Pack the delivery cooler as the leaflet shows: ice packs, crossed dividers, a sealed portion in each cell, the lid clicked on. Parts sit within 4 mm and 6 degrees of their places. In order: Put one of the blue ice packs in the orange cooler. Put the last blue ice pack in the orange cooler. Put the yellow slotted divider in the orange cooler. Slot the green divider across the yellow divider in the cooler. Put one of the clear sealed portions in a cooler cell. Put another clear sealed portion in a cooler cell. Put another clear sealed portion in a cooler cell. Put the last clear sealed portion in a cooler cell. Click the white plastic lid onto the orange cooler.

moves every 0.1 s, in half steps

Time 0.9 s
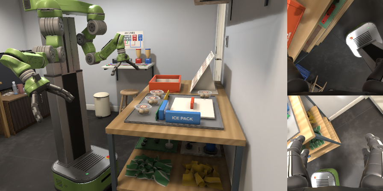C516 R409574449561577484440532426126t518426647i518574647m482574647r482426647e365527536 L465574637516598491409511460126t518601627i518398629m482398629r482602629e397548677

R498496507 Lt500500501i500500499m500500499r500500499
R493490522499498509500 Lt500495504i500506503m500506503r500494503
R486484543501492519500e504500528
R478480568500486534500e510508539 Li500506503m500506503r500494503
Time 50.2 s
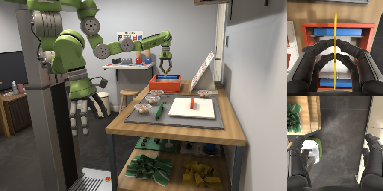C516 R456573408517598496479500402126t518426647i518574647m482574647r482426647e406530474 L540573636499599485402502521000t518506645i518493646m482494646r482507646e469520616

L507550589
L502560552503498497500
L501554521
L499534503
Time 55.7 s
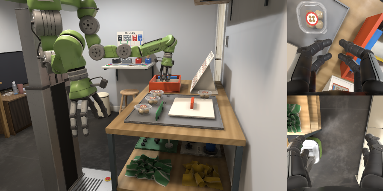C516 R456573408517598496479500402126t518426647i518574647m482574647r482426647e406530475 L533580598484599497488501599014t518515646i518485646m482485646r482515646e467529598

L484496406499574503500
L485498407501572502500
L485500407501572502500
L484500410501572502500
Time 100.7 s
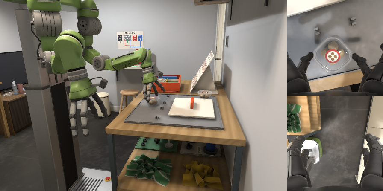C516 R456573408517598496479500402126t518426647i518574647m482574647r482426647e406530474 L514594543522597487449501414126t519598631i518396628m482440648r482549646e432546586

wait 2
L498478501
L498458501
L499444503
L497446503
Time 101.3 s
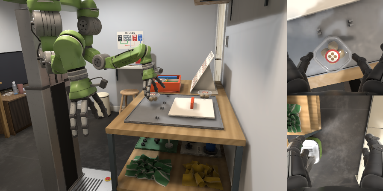C516 R456573408517598496479500402126t518426647i518574647m482574647r482426647e406530474 L514587543523597487449501414126t519598631i518396628m482440648r482549646e432543586

L499464503
hold
hold
hold
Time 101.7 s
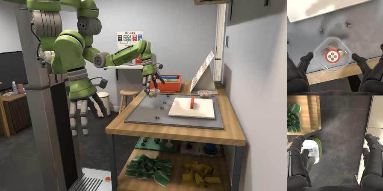C516 R456573408517598496479500402126t518426647i518574647m482574647r482426647e406530474 L514583543523597487449501414126t519598631i518396628m482440648r482549646e433542585

hold
hold
B502499500
B503499500
B504498500
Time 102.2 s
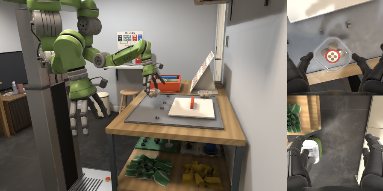C516 R456573408517598496479500402126t518426647i518574647m482574647r482426647e407530474 L514583543523597487449501414126t519598631i518396628m482440648r482549646e434542585

B505498500
B506497500
B507497500
B508497500
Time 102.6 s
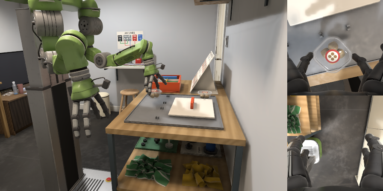C516 R459573406517598496479500402126t518426647i518574647m482574647r482426647e409530472 L516583541522597487449500414126t519598631i518396628m482440648r482549646e436542583

B509497500
B509496500
B509496500
B510496500
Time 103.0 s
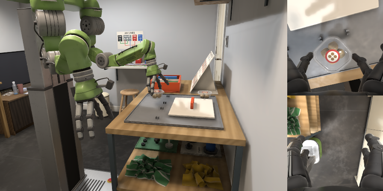C516 R462573404517598496479500402126t518426647i518574647m482574647r482426647e412530470 L520583539522597487449500414126t519598631i518396628m482440648r482549646e439542581

B510496500
B510495500
B510495500
B510496500
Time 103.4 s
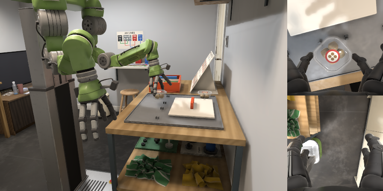C516 R466573401517598496479500402126t518426647i518574647m482574647r482426647e416530467 L523583536522597487449500414126t519598631i518396628m482440648r482549646e443542578

B510496500
B509496500
B508496501
B507497501
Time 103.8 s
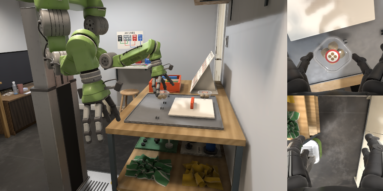C516 R469573398517598496479500402126t518426647i518574647m482574647r482426647e419530465 L526583534522597487449501414126t519598631i518396628m482440648r482549646e446542576

B507498500
B506498499
B504498500
B503498500
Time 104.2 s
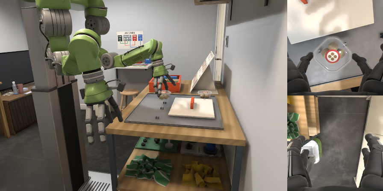C516 R471573397517598496479500402126t518426647i518574647m482574647r482426647e421530463 L529583532522597487450500414126t519598631i518396628m482440648r482549646e448542574

B502499500
hold
hold
hold
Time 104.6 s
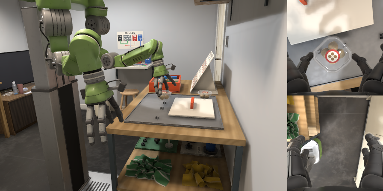C516 R472573396517598496479500402126t518426647i518574647m482574647r482426647e422530463 L529583532522597488450501414126t519598631i518396628m482440648r482549646e448542574

hold
hold
hold
hold
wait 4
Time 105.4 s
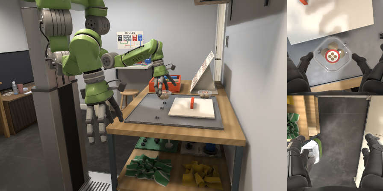C516 R472573396517598496479500402126t518426647i518574647m482574647r482426647e422530463 L529583532522597487450501414126t519598631i518396628m482440648r482549646e448542574

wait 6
L505486519501502502500
Re499500498 L515474541501504502500e516500503
L527470569501506504500e524500508
L536478593504508505500
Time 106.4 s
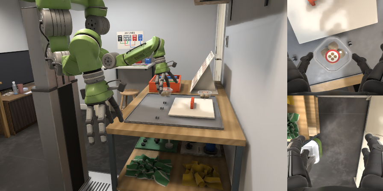C516 R471573396517598496479500402126t518426647i518574647m482574647r482426647e422530463 L532579539521597487447500415126t519598631i518396628m482440648r482549646e451541575

L540482609505508507500
L541482613505510509500
L540484613507512508500
L538484614507512506500
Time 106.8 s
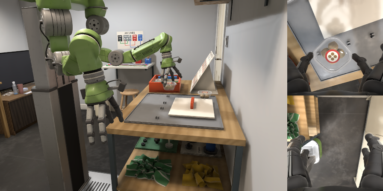C516 R472573396517598496479500402126t518426647i518574647m482574647r482426647e422530463 L541576562514598489441500419126t519598631i518396628m482440648r482549646e459537579

L533486614506512504500
L531486614505512502500
L530490617503512503500
L526490618503514501500
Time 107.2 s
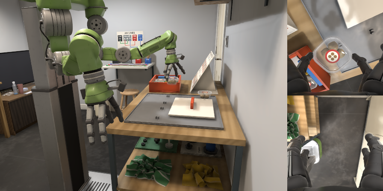C516 R472573396517598496479500402126t518426647i518574647m482574647r482426647e422530463 L547573583510599491435500424126t519598631i518396628m482440648r482549646e468533586

L524490619502514499500
Re502500499 L520492618501512497500e537496548
L518494619499512496500e535496553
L516496620498512494500e532492558
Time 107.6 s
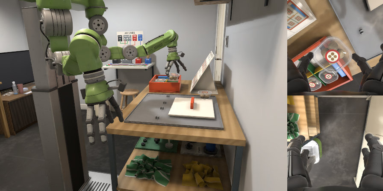C516 R472573397517598496479500402126t518426647i518574647m482574647r482426647e422530463 L553572611509599489427499432126t519598631i518396628m482440648r482549646e476531597

Re501502497 L514496619496512495500e531490561
L512498619495512493500
L510498620495512493500
L507502619495510493500
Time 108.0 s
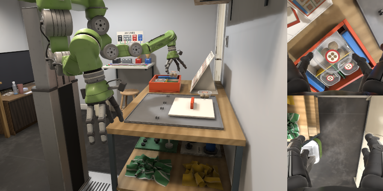C516 R472573397517598496479500402126t518426647i518574647m482574647r482426647e422530463 L556572636511598483421499439126t519598631i518396628m482440648r482549646e482527611

L506502615495508493500
L505506607495508493500
L504514581498506494500
L502522552500504496500
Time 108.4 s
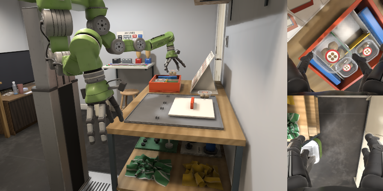C516 R472573397517598496479500402126t518426647i518574647m482574647r482426647e422530463 L557574658513597478417499444126t519598631i518396628m482440648r482549646e487520625

L500516523
hold
L500498496
hold
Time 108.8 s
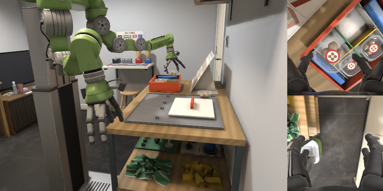C516 R472573397517598496479500402126t518426647i518574647m482574647r482426647e422530463 L558576661514597478417500445126t519598631i518396628m482440648r482549646e488520627

L499500498
L497512499
L497526497
L497538497
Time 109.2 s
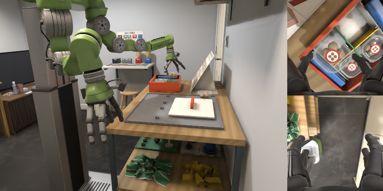C516 R472573397517598496479500402126t518426647i518574647m482574647r482426647e422530463 L558578661514597479416500445126t519598631i518396628m482440648r482549646e488522627

L499546498501500497500
L497550499
L497550499
L497538499
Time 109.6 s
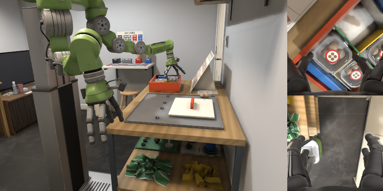C516 R472573397517598496479500402126t518426647i518574647m482574647r482426647e422530463 L558589661515597479416501445126t519598631i518396628m482440648r482549646e487526627

L497526499
L497512499
hold
hold
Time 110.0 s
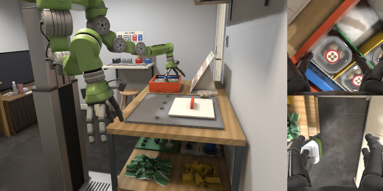C516 R472573397517598496479500402126t518426647i518574647m482574647r482426647e422530463 L558593661515597479417501445126t519598631i518396628m482439648r482548646e487528627

Lm500494500r500509500
Lm500495500r500512499
Lm500495500r500514499
Lm500493499r500515498
